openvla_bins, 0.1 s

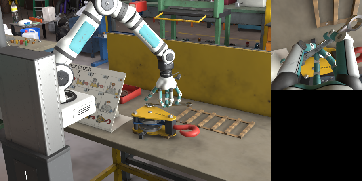R 152 67 1844, 4 93 36, -17 36 -92, 17, tips 0 -18 146, 47 -22 147, 10 12 145, -10 13 146, -106 -34 135. Base. Camera 833, -4 -93 -35

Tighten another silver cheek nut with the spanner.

128 128 129 128 122 125 3 128 128 128 128 128 128 128 128 128 128 128 128 128 128 128 128 128 128
